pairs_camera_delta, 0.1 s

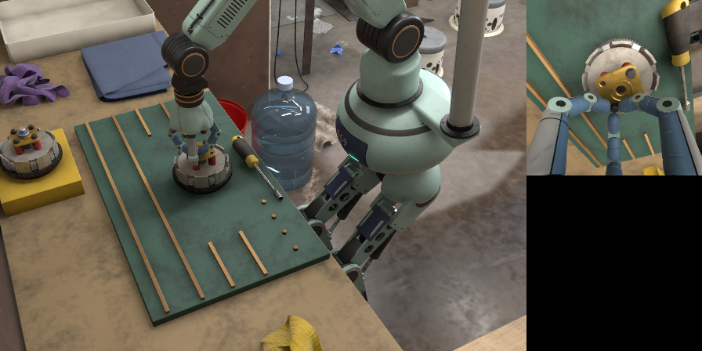R -150 -44 1296, 0 74 67, 89 31 -34, 14, tips 0 -15 132, 13 8 133, -14 7 133. Base. Camera 940, 0 -74 -67

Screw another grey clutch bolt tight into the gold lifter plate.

position x=+0 y=+0 z=+0 rotation rx=+0.0 ry=-20.4 rz=-18.4 grip=-1 thumb thumb_x=+0 thumb_y=+1 thumb_z=+0 index index_x=+0 index_y=+0 index_z=+0 middle middle_x=+0 middle_y=+0 middle_z=+0 | base forward=+0 left=+0 turn_left=+0.0
